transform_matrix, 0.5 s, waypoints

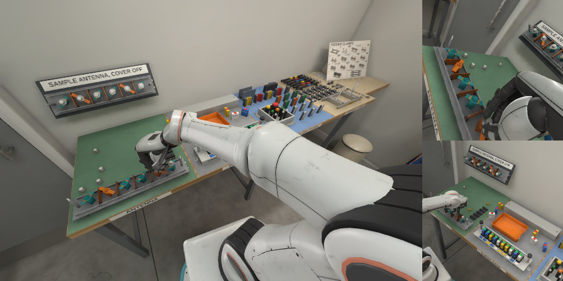R 440 225 85, 4 7 -100, 68 73 7, 6, tips 22 51 177, 33 79 178, 9 78 177, -14 61 80, -31 59 72. Base. Camera 17 131 611, 67 -23 -71, -32 -95 0
matrix: -0.733 0.679 0.038 0.440 0.680 0.730 0.065 0.225 0.016 0.074 -0.997 0.085; gripper: 0.006; thumb: 0.022 0.051 0.177; index: 0.033 0.079 0.178; middle: 0.009 0.078 0.177; ring: -0.014 0.061 0.080; little: -0.031 0.059 0.072
base: 0.000 0.000 0.000

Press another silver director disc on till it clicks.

matrix: -0.754 0.656 0.035 0.475 0.657 0.751 0.061 0.288 0.014 0.068 -0.998 0.114; gripper: 0.020; thumb: 0.021 0.046 0.177; index: 0.033 0.087 0.178; middle: 0.009 0.087 0.178; ring: -0.014 0.058 0.089; little: -0.030 0.055 0.078
